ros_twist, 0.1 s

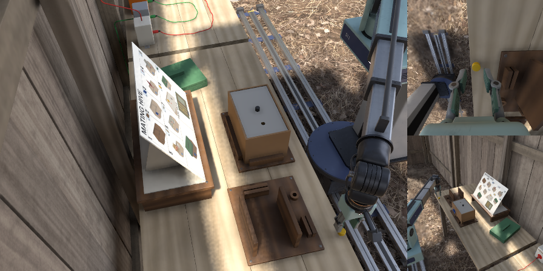R 502 690 63, 0 0 -100, 100 1 0, 36. Camera 919 1073 987, -7 -66 -75, -98 18 -7

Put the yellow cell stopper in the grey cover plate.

twist: {linear: {x: 0.002, y: 0.000, z: -0.051}, angular: {x: 0.00, y: 0.00, z: 0.00}}
gripper: {position: 0.036}
